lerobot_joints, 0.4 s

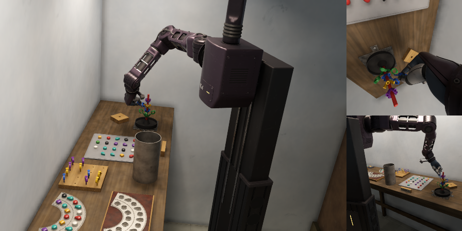R joints 81 86 -129 98 49 -68 28, 220 -547 987, -72 -48 -50, 67 -29 -69, 0, tips 12 32 105, 14 42 105, 6 36 57, -8 35 51, -18 33 47. Torso joints 861. Base. Camera 683 1199 1740, -32 -86 -41, -95 31 10
{"j1.pos": 81.1, "j2.pos": 85.7, "j3.pos": -129.3, "j4.pos": 98.5, "j5.pos": 48.7, "j6.pos": -68.4, "j7.pos": 28.4, "grip.pos": 0, "thumb_x.pos": 12.4, "thumb_y.pos": 32.2, "thumb_z.pos": 104.9, "index_x.pos": 14.1, "index_y.pos": 42.0, "index_z.pos": 105.1, "middle_x.pos": 5.7, "middle_y.pos": 36.5, "middle_z.pos": 57.3, "ring_x.pos": -8.0, "ring_y.pos": 34.9, "ring_z.pos": 50.9, "little_x.pos": -17.9, "little_y.pos": 33.1, "little_z.pos": 46.5, "t1.pos": 860.7, "forward.pos": 0.0, "left.pos": 0.0, "turn_left.pos": 0.0}

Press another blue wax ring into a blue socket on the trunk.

{"j1.pos": 80.0, "j2.pos": 86.0, "j3.pos": -129.8, "j4.pos": 98.0, "j5.pos": 47.9, "j6.pos": -66.8, "j7.pos": 28.9, "grip.pos": 0, "thumb_x.pos": 13.5, "thumb_y.pos": 39.2, "thumb_z.pos": 103.5, "index_x.pos": 14.8, "index_y.pos": 39.5, "index_z.pos": 104.0, "middle_x.pos": 5.7, "middle_y.pos": 36.5, "middle_z.pos": 57.2, "ring_x.pos": -8.1, "ring_y.pos": 35.0, "ring_z.pos": 50.6, "little_x.pos": -17.8, "little_y.pos": 33.1, "little_z.pos": 46.5, "t1.pos": 860.7, "forward.pos": -0.2, "left.pos": -0.1, "turn_left.pos": 0.0}
